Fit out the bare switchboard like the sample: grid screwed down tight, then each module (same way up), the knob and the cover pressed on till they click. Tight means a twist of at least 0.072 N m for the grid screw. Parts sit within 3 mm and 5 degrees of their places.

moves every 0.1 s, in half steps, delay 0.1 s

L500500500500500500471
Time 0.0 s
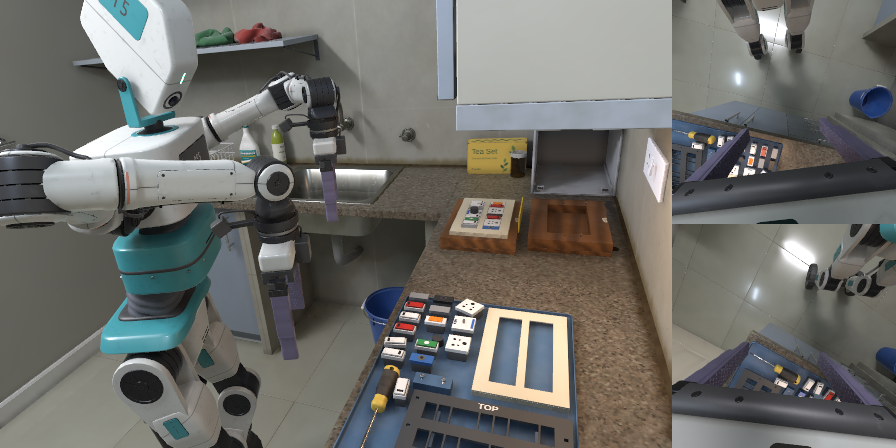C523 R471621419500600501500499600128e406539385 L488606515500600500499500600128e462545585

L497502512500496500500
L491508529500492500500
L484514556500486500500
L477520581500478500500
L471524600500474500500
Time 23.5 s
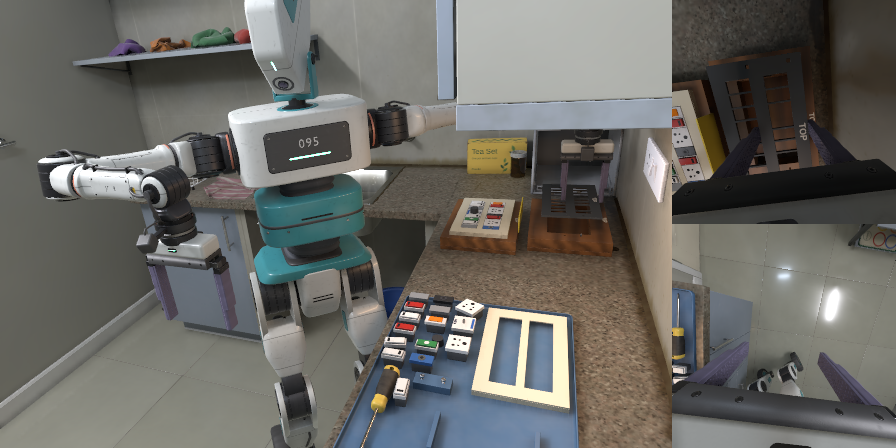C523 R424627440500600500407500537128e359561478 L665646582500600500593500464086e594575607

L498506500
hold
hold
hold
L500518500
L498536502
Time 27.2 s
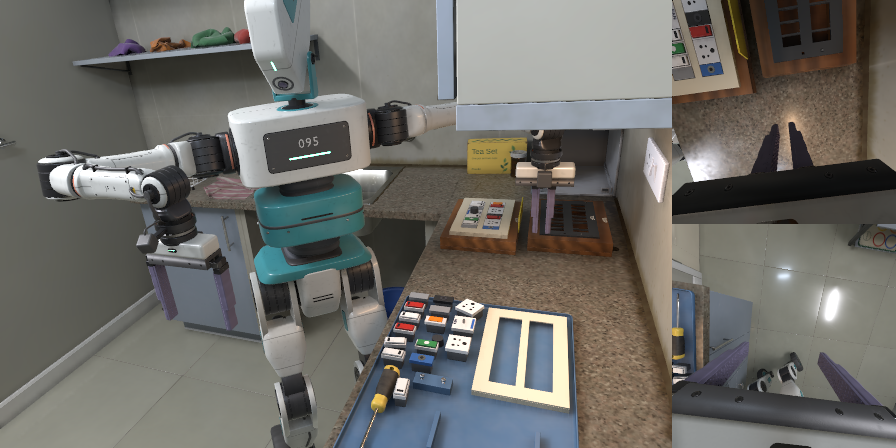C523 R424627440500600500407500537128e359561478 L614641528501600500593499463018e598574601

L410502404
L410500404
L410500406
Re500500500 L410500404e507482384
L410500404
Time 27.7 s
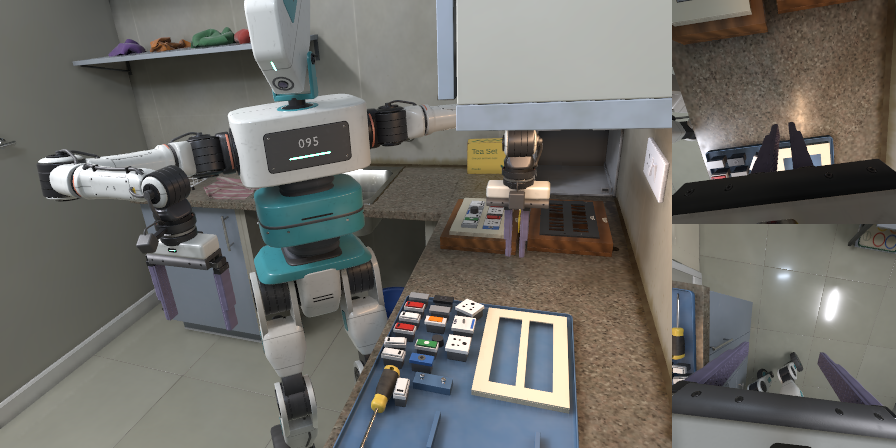C523 R424627440500600500407500537128e359561478 L589641501501600501593500463018e606571573

L412498404
L410500406
L410500406e464490383
L410500404e452490385
L410500404e443496390
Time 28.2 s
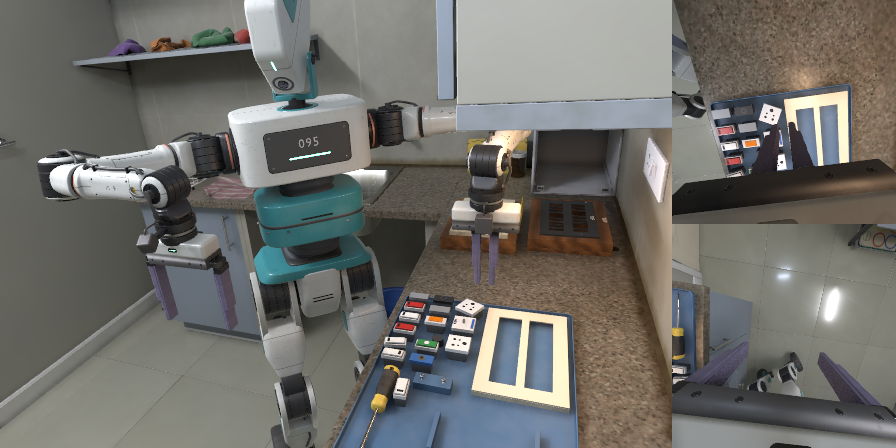C523 R424627440500600500407500537128e359561478 L564641474500600501593500463018e600567539

L410500404e434498397
L410500404e422498402
L410500404
L414500405
L417504411
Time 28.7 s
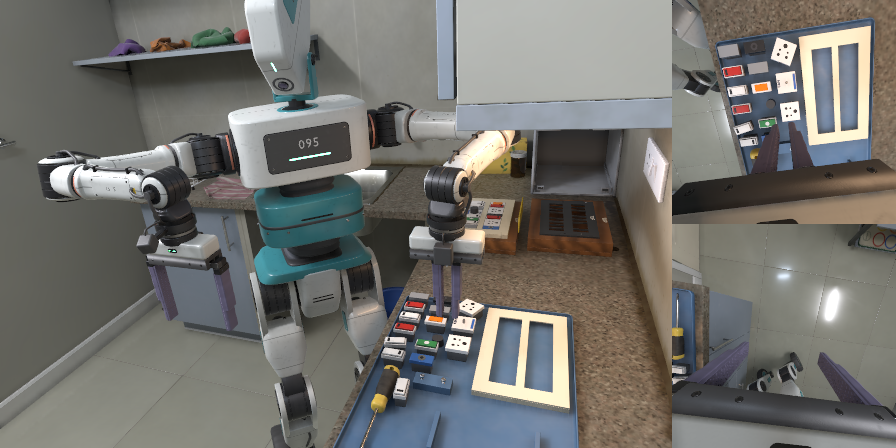C523 R424627440500600500407500537128e359561478 L536641444500600501593500464018e574567504

L438520433
L468542464
L490552485
L501548494e496520498
L502532498e498510498
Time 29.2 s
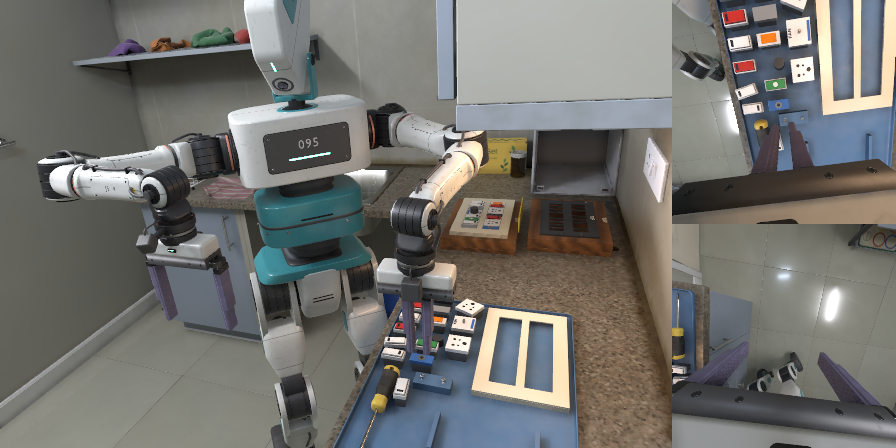C523 R424627440500600500407500537128e359561478 L525649432500600501593500463018e561573497

L500512500
hold
hold
hold
hold
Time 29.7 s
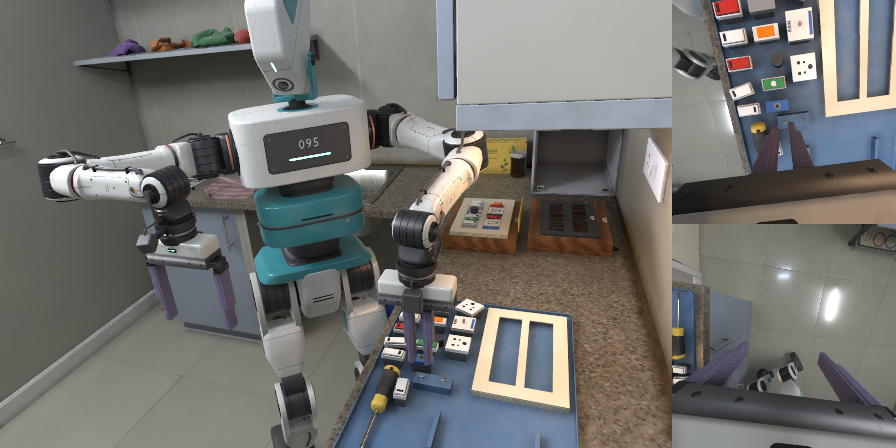C523 R424627440500600500407500537128e359561478 L525653432500600500593500463018e561574497

L502520500
L504540500
L502544500
L502536498
L500524500
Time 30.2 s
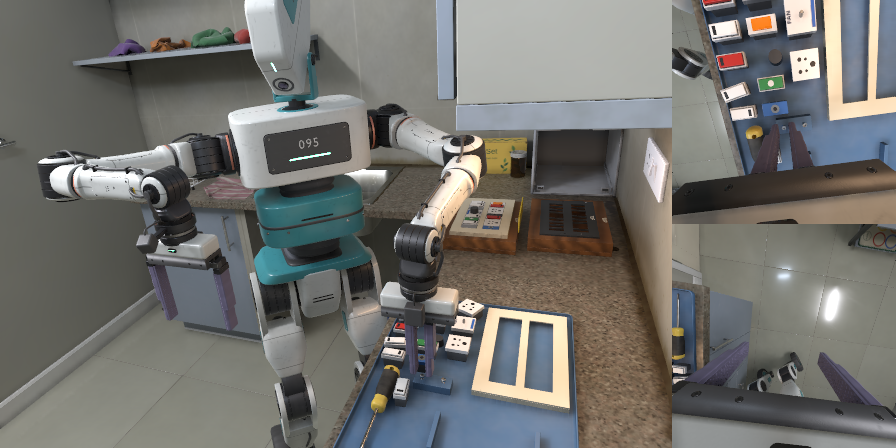C523 R424627440500600500407500537128e359561478 L525661432500600500593500463018e560578496

L500510500
hold
hold
L500500500498500500482
hold
hold
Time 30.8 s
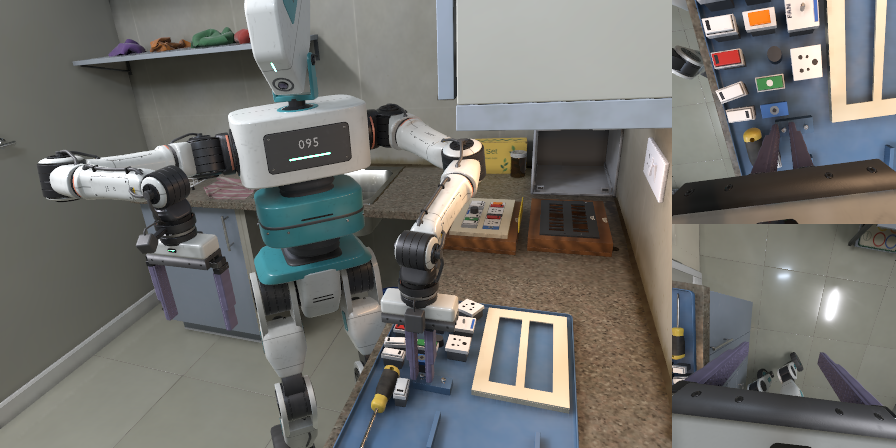C523 R424627440500600500407500537128e359561478 L525663432500600500593500463018e560580497

hold
hold
hold
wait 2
L500480500
L500458500
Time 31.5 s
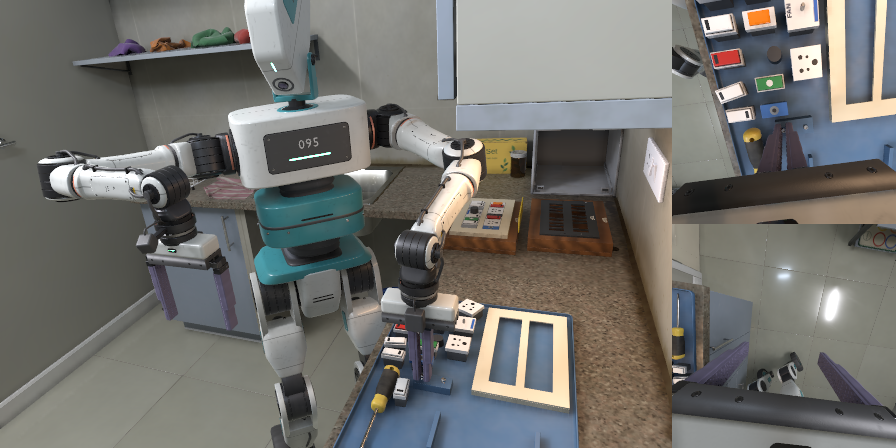C523 R424627440500600500407500537128e359561478 L525663432500600499593500463008e560580497

L500432500e506462499
L502412504502498500500e510452503
L512408515502490500500e521448512
L524422529502478502500
L545452559502458502500
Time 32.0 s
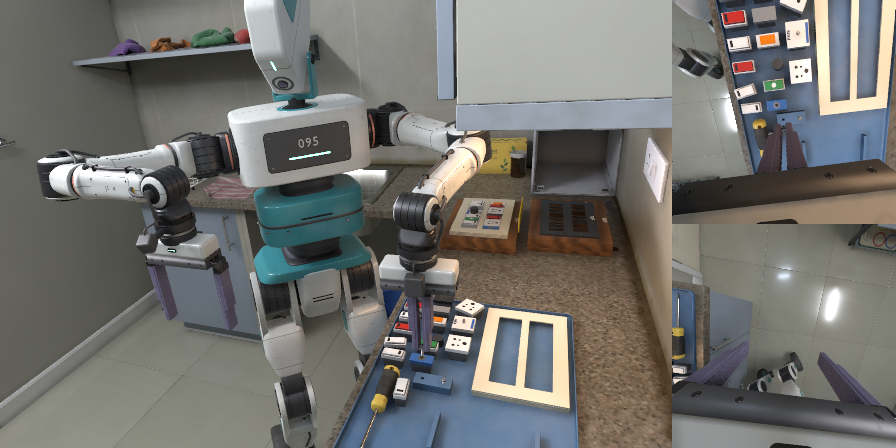C523 R424627440500600500407500537128e359561478 L526643433500600499594500467008e564569498

L564482585502438500500
L576498596502430500500
L578502600502428502500e587490586
L578502600502426502500
L576502600502426500500
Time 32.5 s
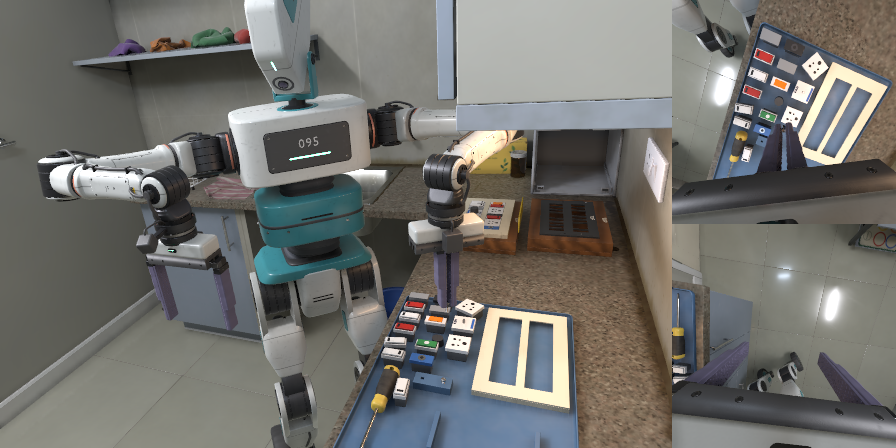C523 R424627440500600500407500537128e359561478 L544637455500600499598500522008e587564517

L576502600504426500500
L578502598502428502500
L578502598502428502500
L578502600504426500500
L578500598504426500500
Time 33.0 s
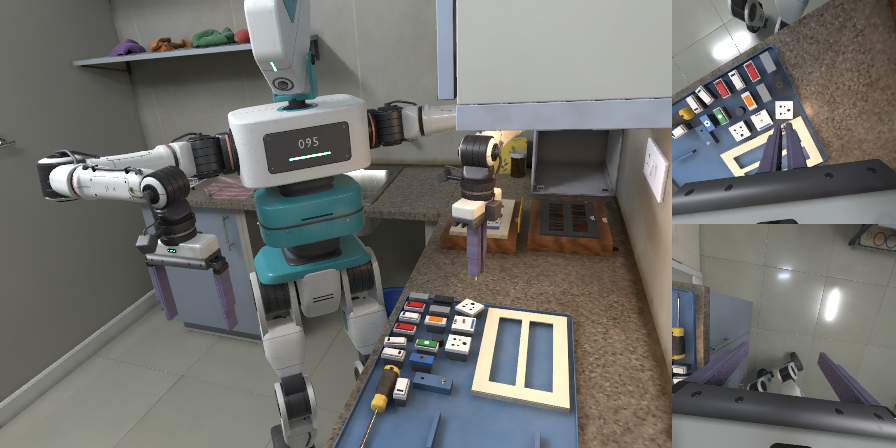C523 R424627440500600500407500537128e358561478 L565637482499600499560501580008e603566548

L576500598502428500500
L576500598502428500500
L578502598502428500500
L578502598502428500500
L576500598502428498500e462530609
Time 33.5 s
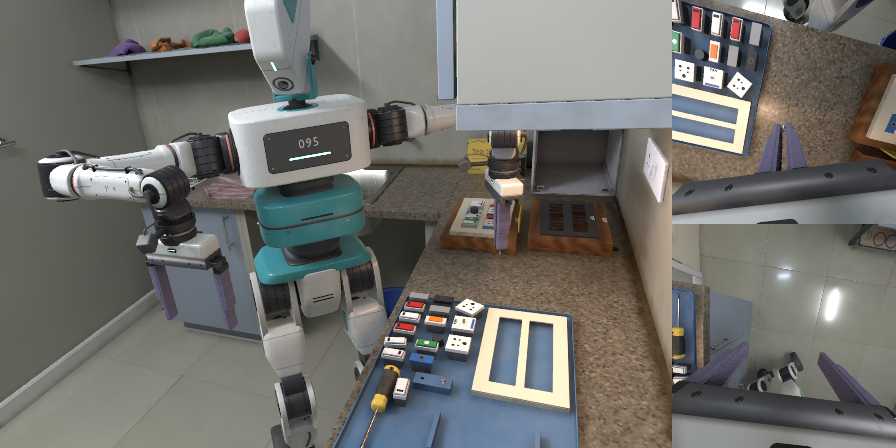C523 R424627440500600500407500537128e359561478 L586637510499600499493501600008e604572584

L576500596502428498500e459528599
L576502596502428500500e455526584
L578500598502428500500
L578500596502430500500
L578500598502430500500
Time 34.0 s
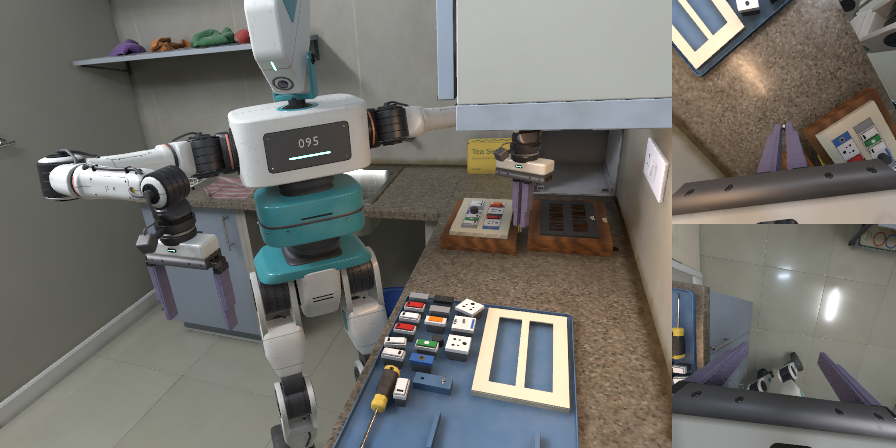C523 R424627440500600500407500537128e359561478 L607637537499600499430500571008e592579611

L578500596502428498500e461514545
L578500598502428498500e468512534
L578500598502428498500e475506525
L578500596502428498500e482504516
L576500596502430500500e489504509
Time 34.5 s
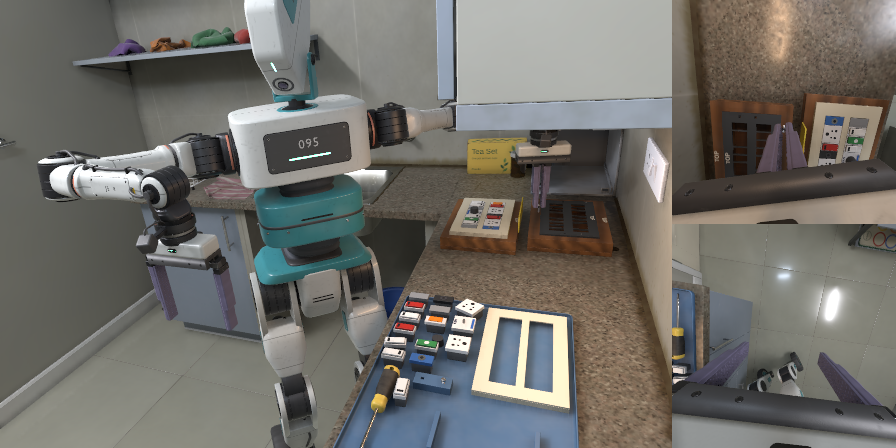C523 R424627440500600500407500537128e359561478 L629637565499600500400499509008e582582622

L578500596502430500500
L578500596502428498500
L580500595502428498500
L580500595502430498500
L575500590502432498500
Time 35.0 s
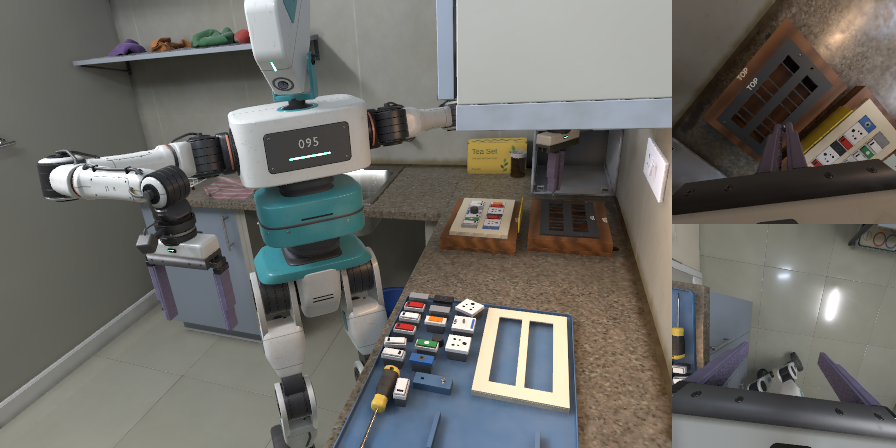C523 R424627440500600500407500537128e359561478 L650637593499600499418498443008e582581622

L572502584504436496500
L554514562504454498500
L534530536502472498500
L520542516502488498500
L508546503502498498500
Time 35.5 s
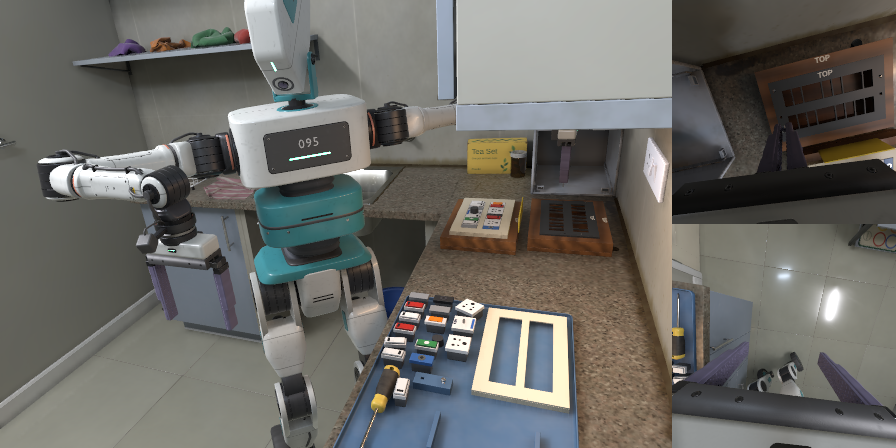C523 R424627440500600500407500537128e359561478 L665641613499600499457499410008e590578613

L502542498
L500536498
L500522498
hold
hold
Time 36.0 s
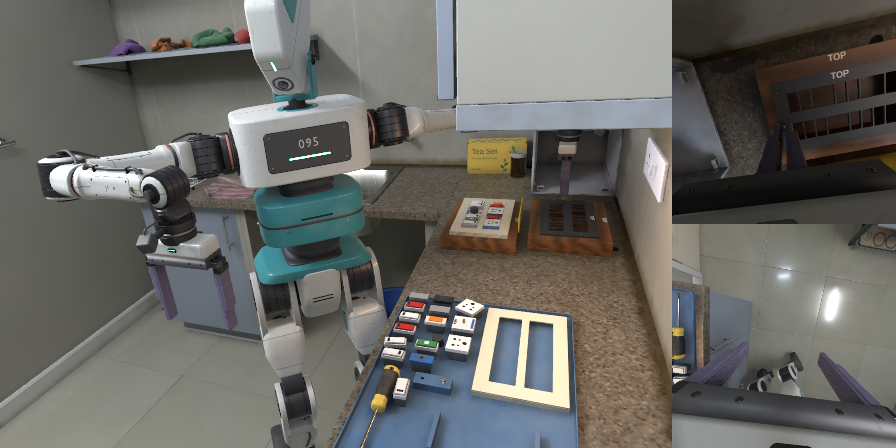C523 R424627440500600500407500537128e359561478 L666651613500600500458500409008e591581612

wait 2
L500502500
L500504498
L502506496
L502508498
L500510500
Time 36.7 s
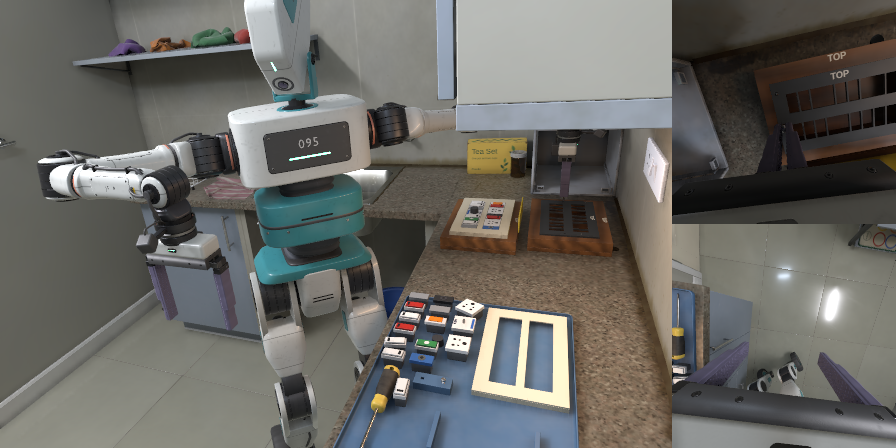C523 R424627440500600500407500537128e359561478 L666652612500600500457500409008e591582612

L500510500
L500510500
L500510500
L500510500
L500508500
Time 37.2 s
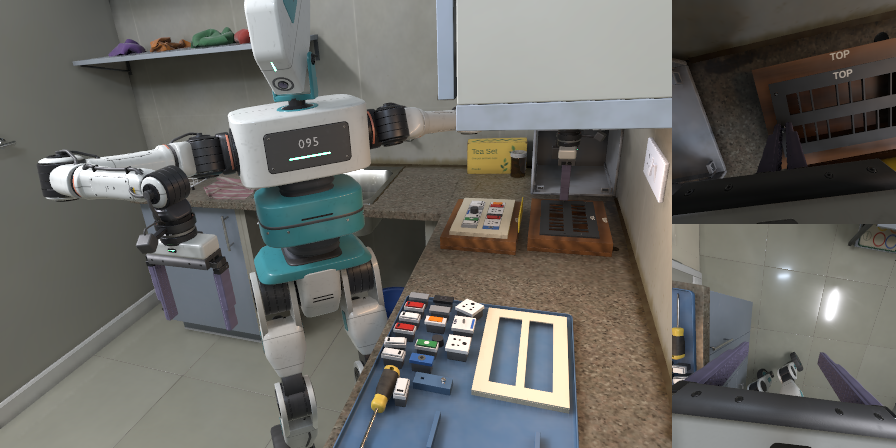C523 R424627440500600500407500537128e359561478 L666655613500600500458500409008e591583611

L500508498
L500510498
L500508498
L500500500500500500500
L500500500500500500500
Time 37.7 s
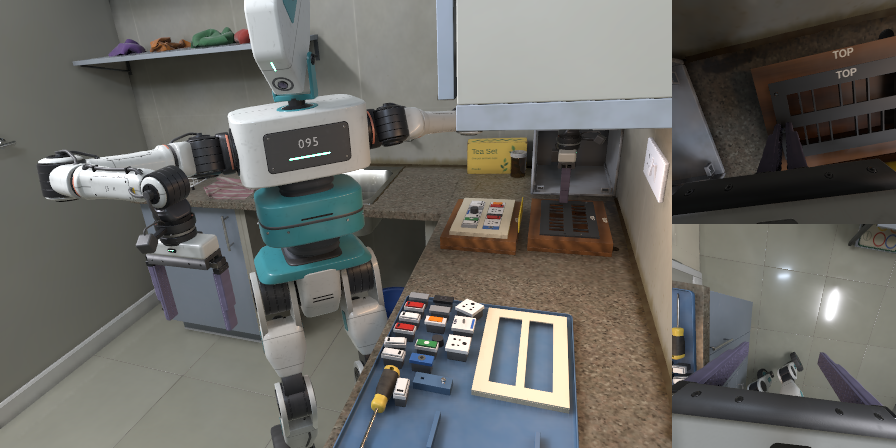C523 R424627440500600500407500537128e359561478 L666657613500600501457501410008e591583611

hold
hold
hold
hold
L500500498498546500500
L500502498498594500500
